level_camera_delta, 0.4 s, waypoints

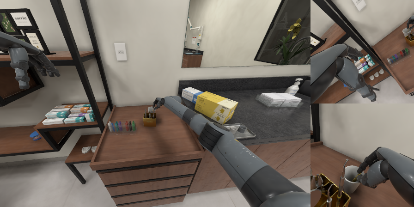R -2 479 713, -47 87 16, -24 -29 92, 0, tips 16 38 123, 24 56 124, 6 45 64, -14 43 57. L -382 109 338, 0 100 0, 11 0 -99, 96, tips 17 13 122, 29 -106 123, 6 -107 125, -18 -107 121. Camera 1361, 0 52 85, 100 0 0

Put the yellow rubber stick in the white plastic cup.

R500500500500500500510t500489500i501506500m500499511r500497508 L500500500
